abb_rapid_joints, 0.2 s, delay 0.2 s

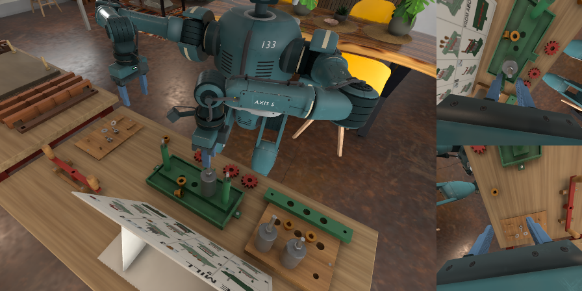R joints 119 77 -102 129 -75 98 -29, 330 -305 1015, 1 0 -100, 99 -16 1, 70. L joints 100 16 -89 87 99 -94 -15, 464 21 1002, 1 1 -100, -100 -7 -1, 30. Torso joints 359. Base. Camera 846 181 1475, -66 -24 -72, -38 92 5
T_ROB_R: MoveAbsJ [119.3,76.7,-102.5,128.5,-75.3,98.1,-29.0], vmax, fine, tool0;
T_ROB_R: g_MoveTo 70.3;
T_ROB_L: MoveAbsJ [99.9,16.2,-89.3,87.3,98.8,-94.1,-14.6], vmax, fine, tool0;
T_ROB_L: g_MoveTo 29.8;
Set_torso [358.9];
Set_base [0.0,0.0,0.0];

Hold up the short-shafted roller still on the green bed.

T_ROB_L: MoveAbsJ [99.5,16.0,-89.5,87.6,98.5,-93.7,-14.2], vmax, fine, tool0;
Set_base [-0.1,-0.2,0.0];
